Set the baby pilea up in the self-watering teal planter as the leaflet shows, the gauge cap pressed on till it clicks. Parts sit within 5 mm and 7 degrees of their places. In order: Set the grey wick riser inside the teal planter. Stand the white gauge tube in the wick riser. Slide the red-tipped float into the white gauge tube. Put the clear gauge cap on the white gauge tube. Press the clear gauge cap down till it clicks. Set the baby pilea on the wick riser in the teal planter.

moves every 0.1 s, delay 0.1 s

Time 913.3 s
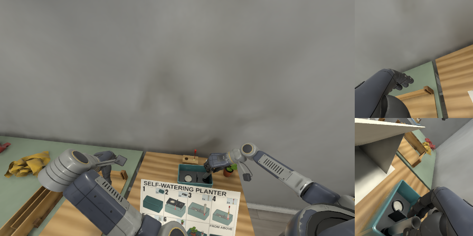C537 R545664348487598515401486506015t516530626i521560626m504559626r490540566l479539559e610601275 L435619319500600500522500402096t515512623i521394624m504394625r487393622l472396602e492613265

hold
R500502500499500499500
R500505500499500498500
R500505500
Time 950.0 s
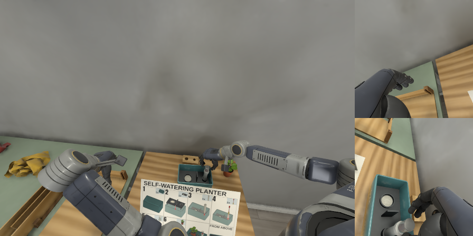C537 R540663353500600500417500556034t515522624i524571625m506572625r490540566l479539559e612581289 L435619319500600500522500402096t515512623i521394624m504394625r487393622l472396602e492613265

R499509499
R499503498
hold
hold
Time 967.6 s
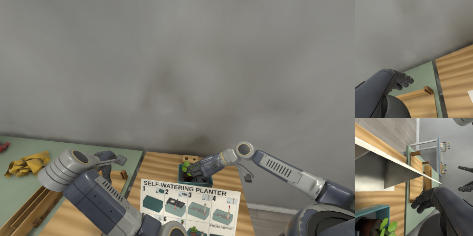C537 R526646339465579551419502441066t516504625i521586625m503584626r488607622l472604602e614592275 L435619319500600500522500402096t515512623i521394624m504394625r487393622l472396602e492613266

hold
hold
hold
hold
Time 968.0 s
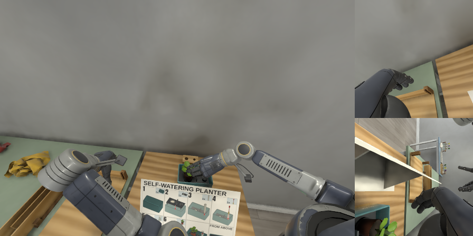C537 R526646339465579551419502441066t516504625i521586625m503584626r488607622l472604602e614593275 L435619319500600500522500402096t515512623i521394624m504394625r487393622l472396602e492613266

hold
hold
hold
hold
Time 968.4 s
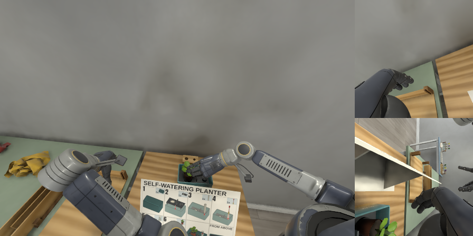C537 R526646339465579551419502441066t516504625i521586625m503584626r488607622l472604602e614593275 L435619319500600500522500402096t515512623i521394624m504394625r487393622l472396602e492613266

done
